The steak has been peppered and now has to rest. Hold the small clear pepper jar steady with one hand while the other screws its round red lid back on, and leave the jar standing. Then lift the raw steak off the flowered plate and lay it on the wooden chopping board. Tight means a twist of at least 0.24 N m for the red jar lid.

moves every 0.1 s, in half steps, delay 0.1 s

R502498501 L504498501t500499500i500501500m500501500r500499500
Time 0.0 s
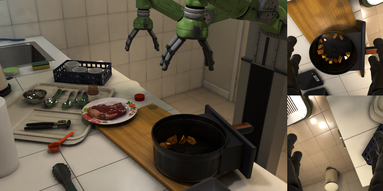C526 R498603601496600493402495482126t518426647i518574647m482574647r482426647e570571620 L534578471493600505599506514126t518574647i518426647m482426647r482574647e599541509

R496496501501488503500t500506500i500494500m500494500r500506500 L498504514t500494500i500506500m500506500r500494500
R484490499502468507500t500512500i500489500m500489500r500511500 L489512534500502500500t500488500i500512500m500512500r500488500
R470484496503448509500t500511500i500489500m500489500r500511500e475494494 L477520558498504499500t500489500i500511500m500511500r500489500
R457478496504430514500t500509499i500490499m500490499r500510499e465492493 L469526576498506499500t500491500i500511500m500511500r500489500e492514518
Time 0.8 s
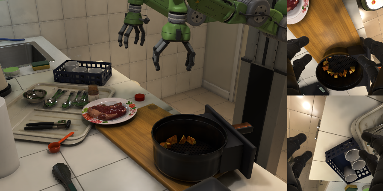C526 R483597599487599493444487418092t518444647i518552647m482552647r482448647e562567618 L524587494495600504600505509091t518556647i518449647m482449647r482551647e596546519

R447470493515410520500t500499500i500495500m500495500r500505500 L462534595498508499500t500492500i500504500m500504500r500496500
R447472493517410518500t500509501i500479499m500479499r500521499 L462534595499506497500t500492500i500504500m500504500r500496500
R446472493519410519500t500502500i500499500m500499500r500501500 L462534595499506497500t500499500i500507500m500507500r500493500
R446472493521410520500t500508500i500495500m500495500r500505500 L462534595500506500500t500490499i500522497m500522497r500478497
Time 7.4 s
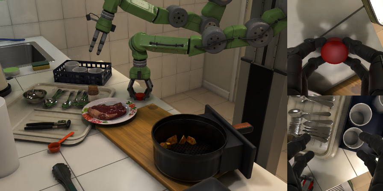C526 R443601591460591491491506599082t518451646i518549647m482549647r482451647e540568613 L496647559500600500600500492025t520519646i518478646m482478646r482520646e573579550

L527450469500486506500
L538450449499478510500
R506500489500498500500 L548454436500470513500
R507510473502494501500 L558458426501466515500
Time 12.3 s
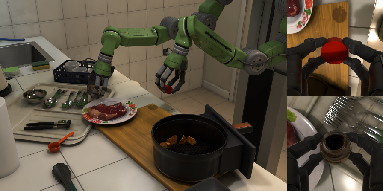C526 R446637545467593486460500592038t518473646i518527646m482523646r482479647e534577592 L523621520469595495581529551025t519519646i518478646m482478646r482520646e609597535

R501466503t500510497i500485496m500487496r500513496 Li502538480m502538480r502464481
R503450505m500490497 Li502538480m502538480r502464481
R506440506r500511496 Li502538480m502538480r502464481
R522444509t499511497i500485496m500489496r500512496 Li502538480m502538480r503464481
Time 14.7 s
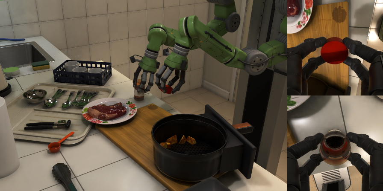C526 R496638559471595490466500594036t519474646i518526646m482520646r482481646e575593612 L523621520469595495581529551025t519519646i518478646m482478646r482520646e609597535

Rt500511496i501483495m501487495r501513495 Li503538480m503538480r503464481
Rt500504499i500494499m500495499r500505499 Li503538480m503538479r503464481
R502500501t500499500i500501500m500501500r500499500 Li503538480m503538479r503464481
Rt500499500i500501500 Li503538480m503538480r503464481
Rt500498500i500502500m500502500r500498500 Li503538480m503538480r503464481
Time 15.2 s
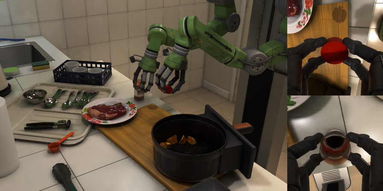C526 R496638559471595490466500594039t519473646i518528646m482521646r482480646e575593611 L523621520469595495581529551025t519519646i518478646m482478646r482520646e609597535

Rt500498500i500502500m500503500r500497500 Li503538480m503538479r503464481
R502498501499500502500t500495500i500505500m500507500r500493500 Li503538480m503538479r503464481
R504500501497500509500t499489500i500510500m500515500r500485500 Li503538480m503538479r503464481
R504504501491500520500t499486500i500513500m500518500r500482500 Li503538480m503538479r503464481
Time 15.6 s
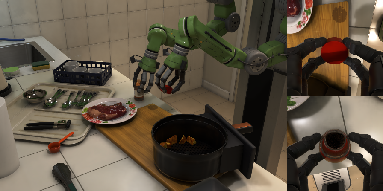C526 R496638559470595490466500594047t519468646i518532646m482526646r482475646e575593612 L523621520469595495581529551025t519519646i518478646m482478646r482520646e609597535

R506508502487500532500t500491500i500509500 Li503538480m503538479r503464481
R507508504484500541500t500497500i500504500r500492500 Li503538480m503538479r503464481
R508508502482500547500 Li503538480m503538479r503464481
R506508502484500549500 Li503538480m503538479r503464481
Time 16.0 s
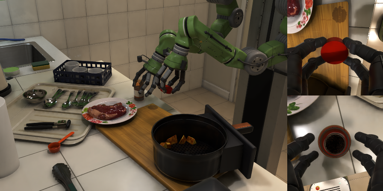C526 R496640560448583481466500594068t518458646i518542646m482541646r482459646e585600619 L523621520469595495581529551025t519519646i518478646m482478646r482520646e609597535

R506510502481500551500 Li503538480m503538479r503464481
R504512501481500553500 Li503538480m503538479r503464481
R504512501481500553500 Li503538480m503538479r503464481
R504510501481500553500 Li503538480m503538479r503464481
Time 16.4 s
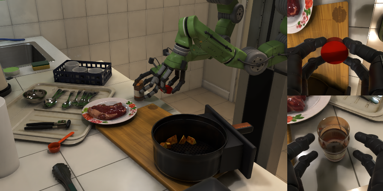C526 R496641560422556473467500594068t518458646i518542646m482542646r482458646e598607631 L523621520469595495581529551025t519519646i518478646m482478646r482520646e609597535

R506510502481500551500 Li503538480m503538479r503464481
R506510500484498547500 Li503538480m503538479r503464481
R505510497487498540500 Li503538480m503538479r503464481
R503508497488498530500 Li503538480m503538479r503464481
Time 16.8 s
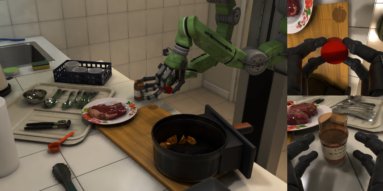C526 R497643560408522467467500594068t518458646i518542646m482542646r482458646e604615638 L523621520469595495581529551025t519519646i518478646m482478646r482520646e609597535

R501502498492500518500 Li503538480m503538479r503464481
R500500500498500508500 Li503538480m503538479r503464481
R502498501 Li503538480m503538479r503464481
Li503538480m503538479r503464481
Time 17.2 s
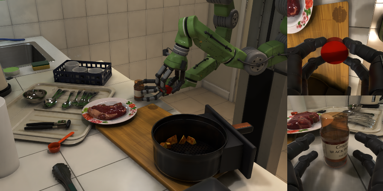C526 R496643559406510466466500594068t518458646i518542646m482542646r482458646e604619638 L523621520469595495581529551025t519519646i518478646m482478646r482520646e609597535

Rt500502500i500498500m500498500r500502500 L501498503i503538480m503538479r503464481
R499498497t500505500i500495500m500495500r500505500 L487496519499504496500i503538480m503538479r503464481
R497498497t500505500 L473494537499508491500i503538480m503538479r503464481
R496500499t500505500i500495500m500495500r500505500 L457490562498512487500i503538480m503538479r503464481
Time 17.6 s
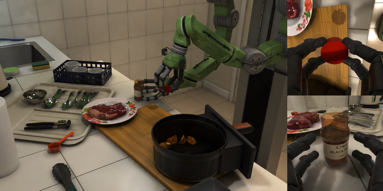C526 R496643559406510466466500594064t518460646i518540646m482540646r482460646e603619638 L522620521471595495582528551025t519519646i518478646m482478646r482520646e608597535

Rt500505500i500495500m500495500r500505500 L445488579499516483500i503538480m503538479r503464481
Rt500505500i500495500m500495500r500505500 L436486586501520479500i503538480m503538479r503464481
Rt500505500i500495500m500495500r500505500 L434486592501520479500i503538480m503538479r503464481
Rt500505500i500495500m500495500r500505500 L436486591502520482500i503538480m503538479r503464481
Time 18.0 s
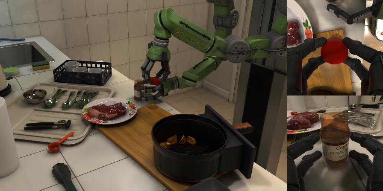C526 R496643559406511466466500594050t518467646i518533647m482533646r482467646e603619638 L509618539485599497591515539025t519519646i518478646m482478646r482520646e592586540

Rt500505500i500495500m500496500r500505500 L440486586504520482500i503538480m503538479r503464481
Rt500499500i500499500m500499500r500505500 L452486570502516486500i503538480m503538479r503464481
Rt500509498i500487497m500487497r500512497 L464488553503512491500i503538480m503538479r503464481
Rt500520494i500471490m500472491r500527491 L480494529503508497500i503538480m503538479r503464481
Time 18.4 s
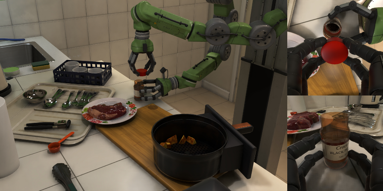C526 R496643559406511466466500594046t518469647i518531647m482531646r482470647e603619638 L497616556499600499596501527025t519519646i518478646m482478646r482520646e574571548

Rt500530488i500459481m500459482r500540482 L495496509i503538480m503538479r503464481
Ri500460482 L503500499501500503500i503538480m503538479r503464481
Rt500528489m500461483 Li503538480m503538479r503464481
Rr500538483 Li503538480m503538479r503464481
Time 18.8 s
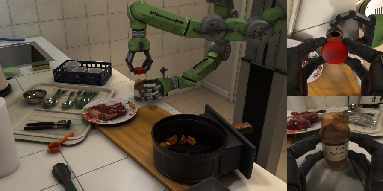C526 R496643559406510466466500594041t518472646i518529646m482529646r482472646e603619638 L495616558500600500597500525025t519519646i518478646m482478646r482520646e571567550

Li503538480m503538479r503464481
L504510501i503538480m503538479r503464481
L506522500i503538480m503538479r504464481
L506532500i503538480m503538479r504464481
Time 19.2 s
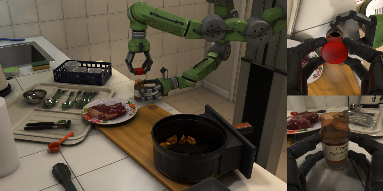C526 R496643559406511466466500594041t518472646i518529646m482529646r482472646e603619638 L495617559500600500597500525025t519519646i518478646m482478646r482520646e571568550

L504534499i503538480m503538479r504464481
L504530499i503538480m503538479r504464481
L504522499i504538480m503538479r504464481
L503514499i504538480m503538479r504464481
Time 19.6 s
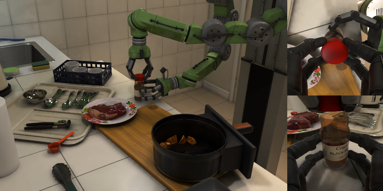C526 R496643559406511466466500594041t518472646i518529646m482529646r482472646e603619638 L495624559500600500597500525025t519519646i518478646m482478646r482520646e571572550

L503512499i504538480m504538479r504464481
L503510499i504538480m504538479r504464481
L504510499i504538480m504538479r504464481
L504512499i504538480m504538479r504464481
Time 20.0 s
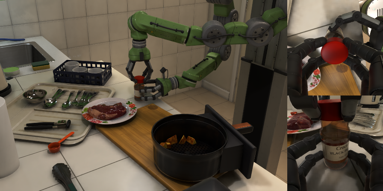C526 R496643559406511466466500594041t518472646i518529646m482529646r482472646e603619638 L495626559499600500597501525025t519520646i518478646m482478646r482520646e572574550

Li504537480m504538479r504464481
Li504537481m504538480r504464481
Li504537481m504538480r504464481
Li504537481m504538480r504464481
L506508500i504537481m504538480r504464481
L508508501i504537481m504538480r504464481
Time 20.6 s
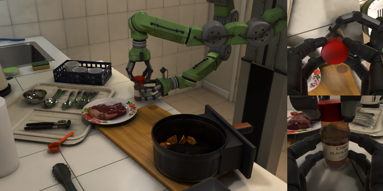C526 R496643559406511466466501594041t518472646i518529646m482529646r482472646e603619637 L495627559499600501597501525025t519520646i518479645m482478646r482520646e572574549

L506508502i504537481m504538480r504464481
L504506501i504537481m504538480r504464481
L503506499i504537481m504538480r504464481
L501504496i504537481m504538480r504464481
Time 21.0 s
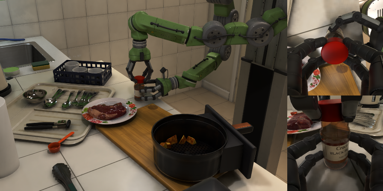C526 R496643559406511466466500594041t518472646i518529646m482529646r482472646e603619638 L495627559499600500597501525025t519520646i518479645m482478646r482520646e572574550

L504504495i504537481m504538480r504464481
L508504496i504537481m504538480r504464481
L509502499i504537481m504538480r504464481
L508498502i504537481m504538480r504464481
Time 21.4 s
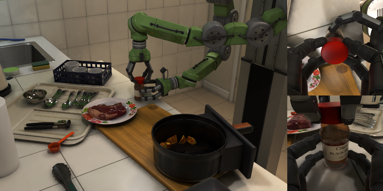C526 R496643559407511466466500594041t518472646i518529646m482529646r482472646e603619638 L495627558500600500597500525025t519520646i518478645m482478646r482520646e572574549

L506500502i504537481m504538480r504464481
L503502499i504537481m504538480r504464481
Li504537481m504538480r504464481
Li504537481m504538480r504464481
